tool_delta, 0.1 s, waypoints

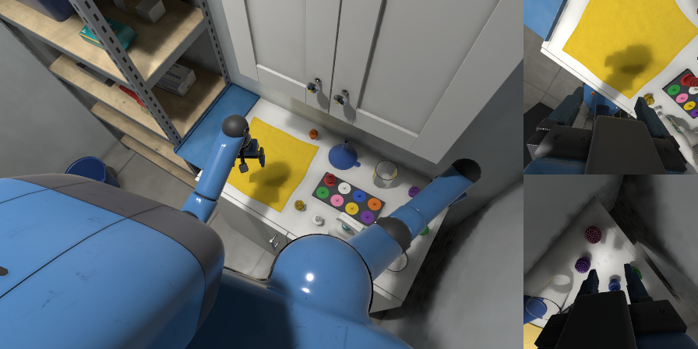R 467 1135 392, 1 100 -1, 43 -1 -90, 48. L -168 1037 522, 0 100 0, 100 0 -7, 94. Base. Camera 1246, -10 91 41, 99 11 0

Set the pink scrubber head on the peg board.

R503503502499500500500 L499504499500500500500 B489462502
